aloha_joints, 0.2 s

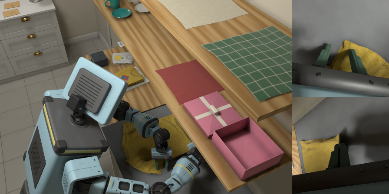R joints 100 33 -74 64 99 -51 19, 708 -167 31, 36 58 -73, 12 -80 -58, 2. L joints 104 -12 -80 60 84 -79 -43, 479 -194 29, -14 -32 -94, -92 38 1, 45. Torso joints 366. Base. Camera 76 -947 1449, 28 65 -71, 91 -41 -2
[1.815, -0.212, -1.395, 1.056, 1.464, -1.372, -0.744, 0.41, 1.749, 0.581, -1.285, 1.115, 1.728, -0.894, 0.330, 0.02, 0.366, 0.000, 0.000, 0.000]

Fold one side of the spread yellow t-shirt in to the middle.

[1.805, -0.214, -1.400, 1.050, 1.458, -1.365, -0.751, 0.41, 1.749, 0.581, -1.285, 1.114, 1.729, -0.893, 0.329, 0.00, 0.366, 0.000, 0.000, 0.000]
